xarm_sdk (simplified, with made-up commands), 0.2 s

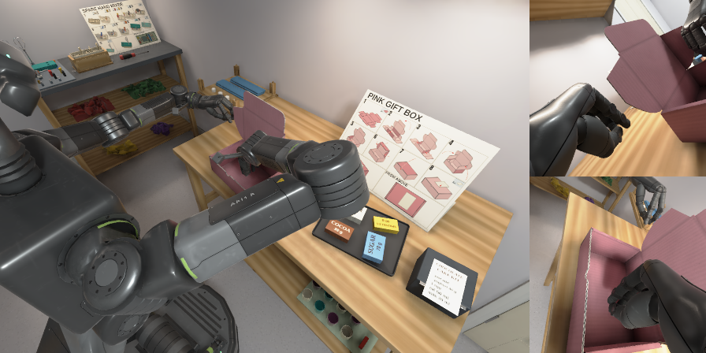R 475 -59 916, 3 4 -100, 61 79 5, 0, tips 15 42 123, 21 52 126, 4 50 125, -12 51 122, -27 53 110. L 655 167 940, 26 -66 -71, -27 66 -71, 0, tips 10 -43 120, 25 -49 125, 3 -51 126, -13 -51 122, -28 -53 109. Base. Camera 12 -473 1530, 56 41 -72, 58 -81 0
right.set_servo_cartesian([474.6, -59.1, 916.4, 177.2, 0.2, 142.1])
right.set_gripper_position(0)
right.move_thumb(14.7, 42.0, 123.5)
right.move_index(21.3, 51.8, 125.5)
right.move_middle(3.9, 49.9, 125.1)
right.move_ring(-12.4, 50.8, 121.7)
right.move_little(-27.4, 52.7, 109.6)
left.set_servo_cartesian([655.4, 166.6, 939.6, -135.0, -0.4, -158.3])
left.set_gripper_position(0)
left.move_thumb(10.1, -43.0, 119.6)
left.move_index(25.2, -49.2, 125.4)
left.move_middle(2.7, -51.4, 125.5)
left.move_ring(-12.7, -50.8, 121.8)
left.move_little(-27.6, -52.9, 109.2)
base.move(0.0, 0.0, 0.0)

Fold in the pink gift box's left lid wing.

right.set_servo_cartesian([482.5, -57.7, 880.2, 177.3, 0.1, 141.6])
right.move_thumb(15.6, 45.3, 122.3)
right.move_index(20.6, 48.7, 124.4)
right.move_middle(4.1, 48.5, 124.7)
right.move_ring(-12.5, 51.3, 121.7)
right.move_little(-27.4, 53.5, 109.6)
left.set_servo_cartesian([675.6, 155.9, 936.7, -131.9, -0.2, -158.3])
left.set_gripper_position(4)
left.move_thumb(15.1, -69.0, 106.6)
left.move_index(21.2, -34.2, 118.4)
left.move_middle(3.7, -42.4, 120.5)
left.move_ring(-12.7, -50.9, 121.8)
left.move_little(-27.6, -53.1, 109.1)
